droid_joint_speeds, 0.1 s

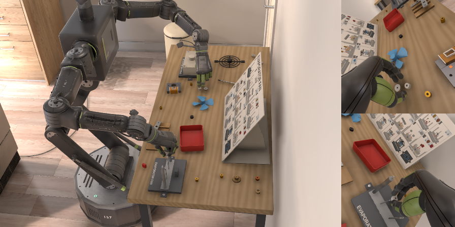R joints 93 90 -99 90 112 -53 -38, 438 -491 970, 0 0 -100, 87 50 0, 5, tips 15 36 124, 24 58 125, 7 55 125, -10 43 56, -22 42 51. L joints 74 35 -83 87 96 -54 -33, 507 58 903, -1 0 -100, -21 98 0, 26, tips 15 -27 124, 24 -67 125, 7 -67 125, -10 -40 66, -21 -39 60. Torso joints 437. Base. Camera 726 -1643 2193, -17 74 -65, 98 16 -7

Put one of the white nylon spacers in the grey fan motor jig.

[0.00, 0.01, 0.00, 0.01, -0.01, 0.00, 0.01, 1.00, 0.000, 0.000, 0.000, 0.000, 0.000, 0.000, 0.000, 0.000, 0.000, 0.000, 0.000, 0.000, 0.000, 0.000, 0.000, -0.07, -0.18, 0.16, -0.38, 0.40, -0.41, -1.01, 0.73, 0.000, 0.000, 0.000, 0.000, 0.000, 0.000, 0.000, 0.000, 0.000, 0.000, 0.000, 0.000, 0.000, 0.000, 0.000, 0.000, 0.000, 0.000, 0.00]
